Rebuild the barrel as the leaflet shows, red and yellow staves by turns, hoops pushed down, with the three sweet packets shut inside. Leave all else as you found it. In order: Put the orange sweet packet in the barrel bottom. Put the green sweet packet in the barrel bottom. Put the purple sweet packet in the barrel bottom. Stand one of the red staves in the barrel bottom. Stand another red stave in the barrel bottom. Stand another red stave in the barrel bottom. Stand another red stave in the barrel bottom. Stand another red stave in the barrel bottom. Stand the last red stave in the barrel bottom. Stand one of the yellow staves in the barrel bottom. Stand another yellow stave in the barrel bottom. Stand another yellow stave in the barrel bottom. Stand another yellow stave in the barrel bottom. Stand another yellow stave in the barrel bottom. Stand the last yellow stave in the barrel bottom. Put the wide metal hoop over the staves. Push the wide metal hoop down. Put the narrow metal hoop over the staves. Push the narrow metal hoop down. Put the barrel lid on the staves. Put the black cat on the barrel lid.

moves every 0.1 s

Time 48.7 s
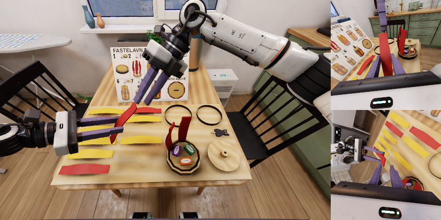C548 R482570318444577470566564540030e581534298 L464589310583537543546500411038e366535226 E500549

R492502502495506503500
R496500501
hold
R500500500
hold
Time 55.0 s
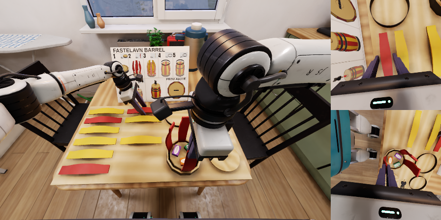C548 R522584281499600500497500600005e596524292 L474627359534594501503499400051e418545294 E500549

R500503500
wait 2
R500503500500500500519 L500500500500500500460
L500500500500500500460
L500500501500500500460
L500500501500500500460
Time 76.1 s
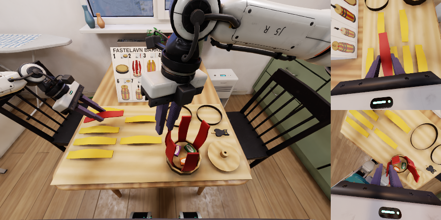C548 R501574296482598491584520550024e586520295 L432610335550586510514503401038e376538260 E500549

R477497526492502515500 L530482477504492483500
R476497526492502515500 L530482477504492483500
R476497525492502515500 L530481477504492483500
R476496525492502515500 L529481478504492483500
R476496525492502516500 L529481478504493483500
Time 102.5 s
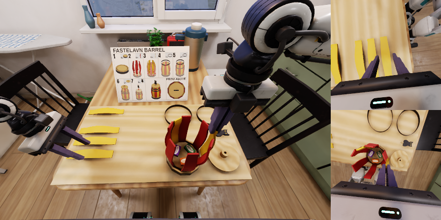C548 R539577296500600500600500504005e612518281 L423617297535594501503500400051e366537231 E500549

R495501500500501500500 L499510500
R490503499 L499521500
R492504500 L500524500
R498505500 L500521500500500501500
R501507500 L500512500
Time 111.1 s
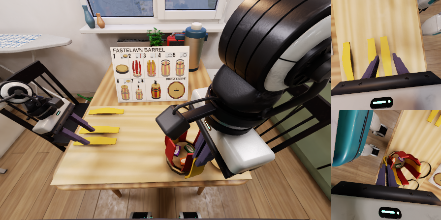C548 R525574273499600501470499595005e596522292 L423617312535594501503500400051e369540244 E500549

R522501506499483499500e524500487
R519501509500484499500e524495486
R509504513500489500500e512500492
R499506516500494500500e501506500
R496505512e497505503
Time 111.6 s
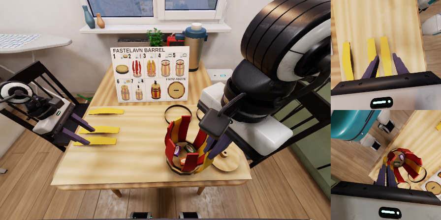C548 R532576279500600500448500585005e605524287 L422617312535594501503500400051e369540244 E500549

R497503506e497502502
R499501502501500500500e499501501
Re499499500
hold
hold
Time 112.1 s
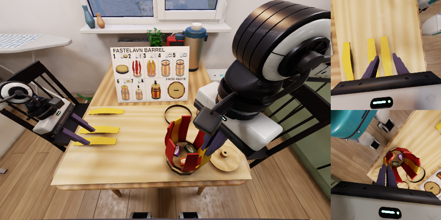C548 R531577280500600501447499585005e605524287 L423617312535594501503500400051e369540244 E500549

R496502504 L500511500
R493503508499499501500 L500521501
R495504506 L500524501
R499505502500500500500 L500521500
R500507499 L500513500
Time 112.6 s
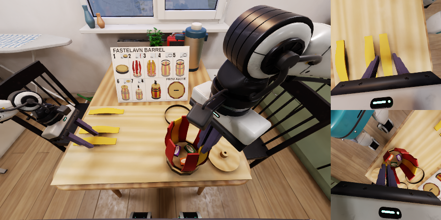C548 R529579283499600500447500585005e603525288 L423627312535594501503500400051e370543245 E500549

R500510499
R500513500
R500514500
R500509500
R500503500
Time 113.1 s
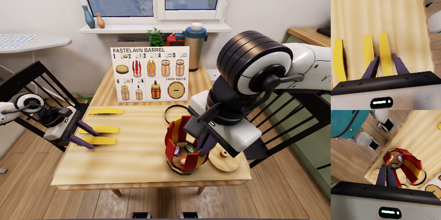C548 R529585283499600500447500585005e604529289 L423628312535594501503500400051e370543246 E500549

L500500500500500501500
hold
hold
R500503500500500500519 L500500500500500500460
L500500500500500500460
L500500500500500500460
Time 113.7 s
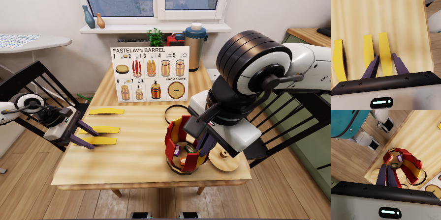C548 R529584283500600500447500585005e603529289 L423628312534594501503500400051e370543246 E500549

hold
L500500500500500500460
L500500500500500500490
R500497500 L500498500500500500490
R500486500 L500487501500500500490
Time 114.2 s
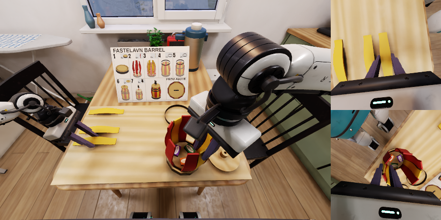C548 R529584282500600500447500585024e604529288 L423627312534594501503500400038e370543245 E500549

R498474502501499501506 L502475501500501499500
R487475508504496504500 L510468501499504494500
R475482514507493508500 L519469502497506490500
R468490518509491510500 L524475503496508487500
R467496519510490511500 L527482503496509486500
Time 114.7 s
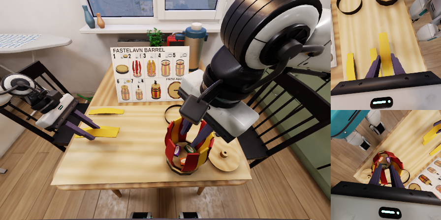C548 R518574289486599510439483577030e600524290 L431611313548587493493496400038e371542247 E500549

R466498519510490511500e495503503 L527484503497508485500
R466497519511490511500e495504503 L526484503497508485500
R466496518511490511500 L525484503497509485500
R467497518510490511500 L526484503497509486500
R467497518510490511500 L526484503496508486500
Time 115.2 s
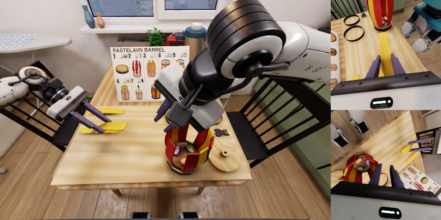C548 R499572299464590524431457559030e596528292 L446602315568570479475495403038e376546257 E500549

R466497518511490512500 L525484503496508486500
R466497518511490512500 L524484503497508486500e515508520
R468496517510490511500 L524483503497508485500e516507520
R473497514508492509500 L524483503497508485500
R480498510506494507500 L523484503497508487500
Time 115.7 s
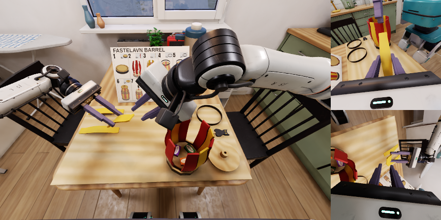C548 R482571308443576530433435537030e594535293 L459593317580547463459498409038e385551269 E500549

R490499505 L519487502497507489500
L514490501498505492500
L507495501499502495500
L502499501
hold
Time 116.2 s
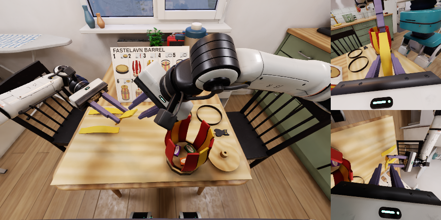C548 R480570309441575531434433535030e593537294 L464589317582537457453501412038e391554274 E500549

hold
R495505502501500500500
R490511505
R489513506 L500500500
R491511505
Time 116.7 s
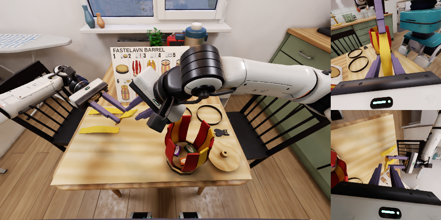C548 R476575311441574531434433535030e590539295 L464589317582537457453501412038e391554274 E500549

R495506502501501500500
hold
R500500500500500500500
R500500501500500500470
hold
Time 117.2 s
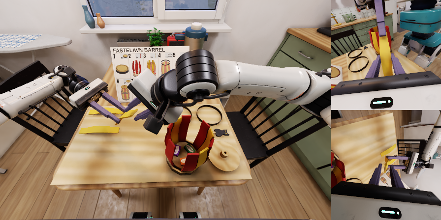C548 R476576311441574532434433534030e589540295 L464589317582537457453501412038e391554274 E500549

hold
hold
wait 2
L500500500500500500520
hold
hold
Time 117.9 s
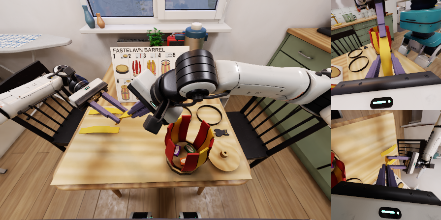C548 R476576311442575532434433535005e589540295 L464589317582538457453501411038e391554274 E500549

hold
hold
hold
R501500499499500499500 L498500500500500501494
R505503497497500496500 L488498505500499502500
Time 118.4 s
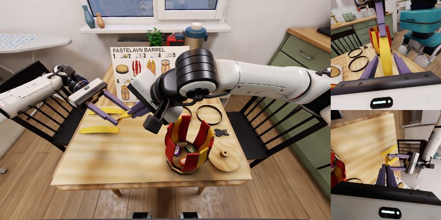C548 R476576311442575531433434535005e589540295 L463589318582538457453500411056e391554274 E500549

R510505497495501492500 L476498511501498504500
R515505502494505490500 L472506511502495509500
R519504509493510490500 L474515507503492514500
R521501513493514491500 L476519505504491516500
R522499516494515493500 L477520505504491516500
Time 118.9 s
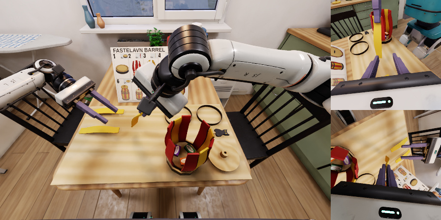C548 R486578315461587529431451554005e586534296 L449595322576558470466496406052e385549270 E500549

R522499516495516494500 L477520505504491515500
R522498515495517494500 L477520505504491515500
R522498512494516494500 L476520505503491516500
R523499509493516494500 L476520504503491516500
R524499507493516495500 L476519504504491515500
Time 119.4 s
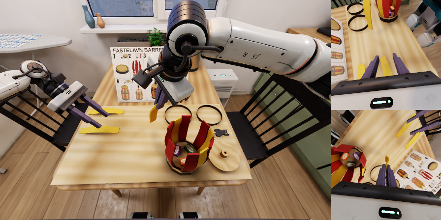C548 R498577321480594527448467578005e585529296 L436606325559580486484495401052e379545262 E500549

R523498505493516495500 L475519505504491516500e491490487
R523498503493516496500 L475519505504491516500
R522498502493516496500 L476518504504491515500
R522498500492516497500 L480515503503492512500
R521498497492516497500 L485510502502494509500
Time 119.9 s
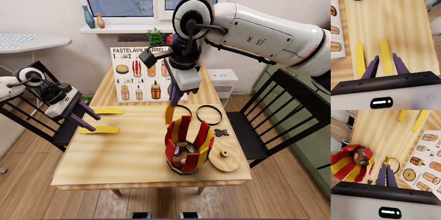C548 R511576322494598517473482595005e586526296 L423616327537593500502499400052e375542257 E500549

R521499496492516498500 L492506501501497505500
R519498495492516498500
R518498494493517499500e510487495
R518498494494517499500e512486494
R517498494495517500500e513494494
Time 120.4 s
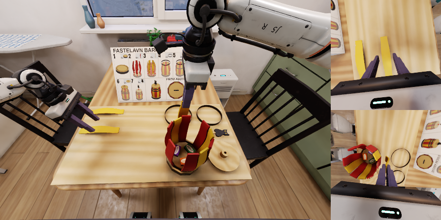C548 R521575319500600504505496600005e591522294 L422617327534594501503500400052e375542256 E500549

R517500494496518500500
R516500494497518500500
R516499494498518500500
R515500494499518500500
R512501492499516500500
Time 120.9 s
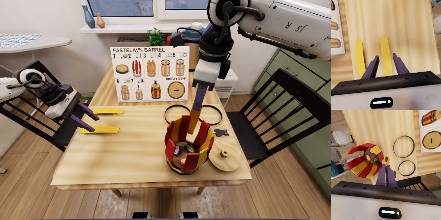C548 R530575316500600501539500592005e599522290 L422617327534594501503500400052e375542256 E500549

R505503488499511500500
R499506485500507500500
R497506489
R498504494
hold
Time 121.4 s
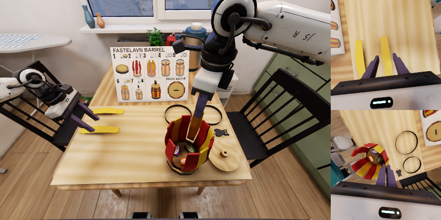C548 R530577311500600500547500588005e601523289 L422617327534594501503500400052e375542256 E500549

hold
hold
R497502496 L500511500500500501500
R495504492 L500522500
R496505494 L500525500
R499505498499500500500 L499522501
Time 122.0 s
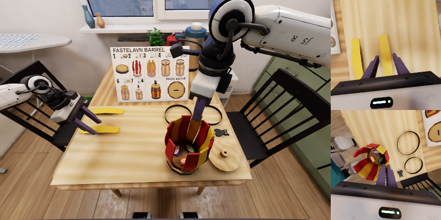C548 R529578308500600501547500588005e601524290 L422624327534594501503500400052e376545257 E500549

R500507499 L500513500
R500510500
R500513500 L500500500
R500514500
R500509500
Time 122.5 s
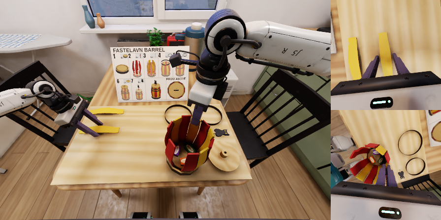C548 R529584308500600500547500588005e601527290 L422628327533594501503500400052e376546257 E500549

hold
hold
R500502500500500500519 L500500500500500500460
L500500500500500500460
L500500500500500500460
L500500501500500500460
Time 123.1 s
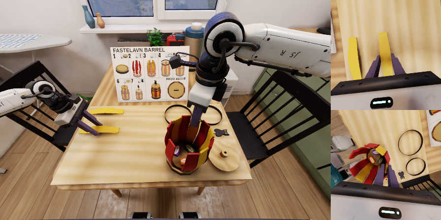C548 R528585308500600500547500588023e601527290 L422628327533594501503500400038e376546257 E500549

L500500500500500500490
R500500500 L500500500500500500490
R500492500 L500492500500500500490
R500477500 L501477500
R492470501498503503506 L507467497501498496500
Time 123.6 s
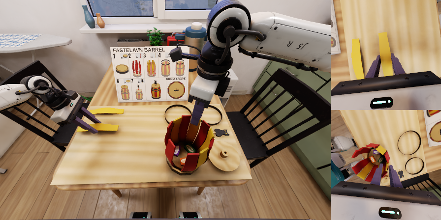C548 R528579308499600500548501588024e601525290 L423621327534594502504501400038e375544257 E500549

R479473504495507507500 L518467492502495490500
R471480506492510510500 L526472489503493486500
R467486506491512512500 L529478488504492484500
R467489507492512512500 L530481488504492483500
R467490507492512512500 L530481488504492482500
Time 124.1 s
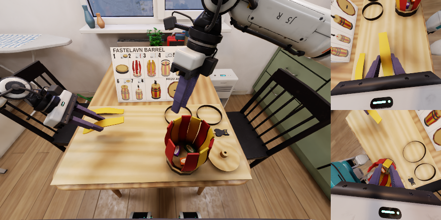C548 R511569312478597487562524575030e594524293 L437607321557581515519505402038e370541244 E500549

R466492507491512512500 L529482488504492483500
R467496507490511511500 L528481488504492483500
R467500507490510511500 L528481488504492483500
R467504507489510510500 L529481488504492483500
R467505507488511510500 L529481488504493483500
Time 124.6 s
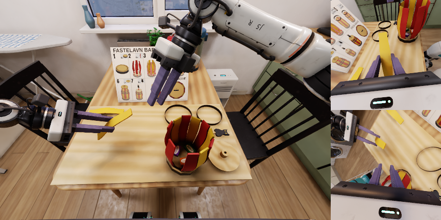C548 R493568315455586475568551553030e586530296 L454596314576557531535504407038e366538232 E500549

R467505507489511511500 L527481488504493483500
R471504507490509510500 L524482489504493485500
R477503506492507507500 L519486491503494488500
R484502503495505505500 L512491495502496492500
L505496498
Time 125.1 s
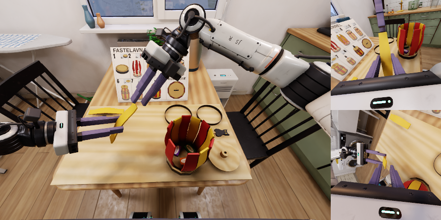C548 R480570318440574469566567534030e581538298 L464589310582538542546500411038e366536226 E500549

R499500501
hold
hold
R496506497
R491512495500500499500
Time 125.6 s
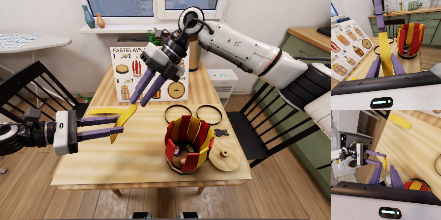C548 R479572317441574469566567534030e580539298 L464589310582538542546500411038e366536226 E500549

R489513494
R491510495
R495506497
hold
hold
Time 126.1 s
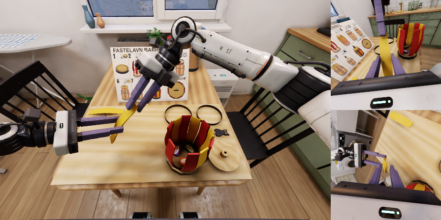C548 R475576316441575469566567534030e578540298 L464589310582538542546500411038e366536226 E500549

R501500500500501500470
hold
hold
hold
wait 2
L500500500500500500520
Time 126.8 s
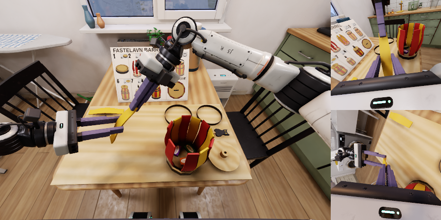C548 R476576316441575470567567534005e579540298 L464589310582538542546500411038e366536226 E500549

hold
hold
hold
R500501501500500499500 L498500500500500500494
R504503503502500495500 L488497498499501502500
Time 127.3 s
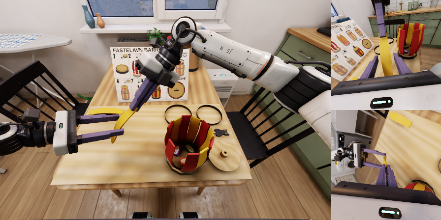C548 R476576316442576470568565534005e578540298 L463589309582538542545500411058e366536226 E500549

R509505501505499491500 L477497499499502504500
R509504486507496489500e500482501 L474505511498504508500
R508503470507492488500e499480501 L475515525497507513500
R509500459507489488500 L476521533496508516500
R511498452506487489500 L476522534496508516500
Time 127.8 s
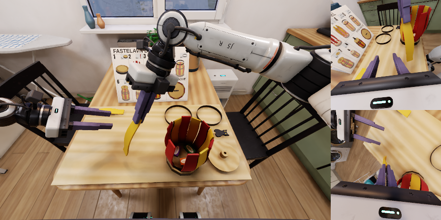C548 R481578302463590476574544551005e577532298 L449596320576557530534504406052e367538231 E500549

R517498452506487490500 L476521534496507516500
R523497457507487490500 L476520534496507516500e512510541
R530497464508487490500 L476520534496507516500e515507542
R533497471508486490500 L476520534497508516500e519506543
R535496478508486491500 L476520533497508516500e523503545
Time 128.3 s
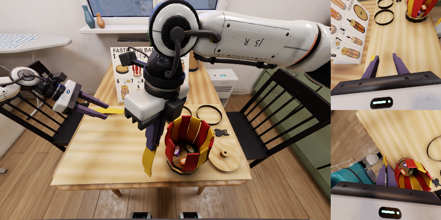C548 R496576282486598485564521574005e580522297 L435607339560579514518504402052e374544255 E500549

R535496483509487492500 L475520533496507517500
R532497486509487492500 L475520534497507517500
R528497489509487493500 L476519533497508516500
R522501499507491495500 L480516527497507513500
R517504509503495497500 L486512521499505510500
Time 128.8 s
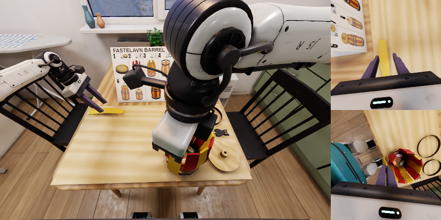C548 R512576278499600500548501588005e584516295 L422616355538593501504499400052e393544279 E500549

R510505508 L492507512500502506500
R504504504
R500501502501500500500 L499501501501500501500
R500500501 L500501500
R500500500
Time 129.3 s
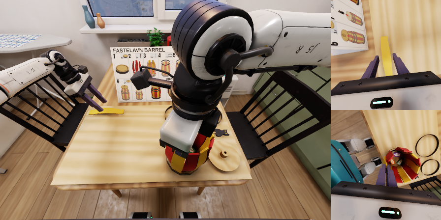C548 R514577280500600500547500588005e587517294 L421617357534594501503500400052e397544282 E500549

L500500500
hold
hold
R502502505 L501510500
R505504509 L501521500
R504505507 L500525500
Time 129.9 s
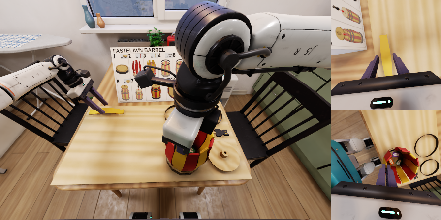C548 R515578282500600500547500588005e588518294 L421623357534594501503500400052e398546282 E500549

R501505502 L500521500
R500507500 L500512500
R500510500 L500504500
R500513500
R500514500
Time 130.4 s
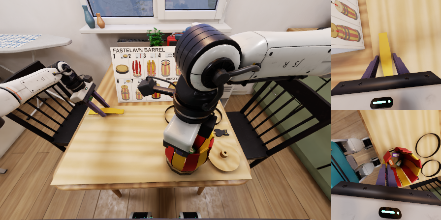C548 R515584282500600500547500588005e589521294 L421628357534594501503500400052e399549283 E500549

R500509499
hold
R500504500
hold
R500504500500500500519 L500500500500500500460
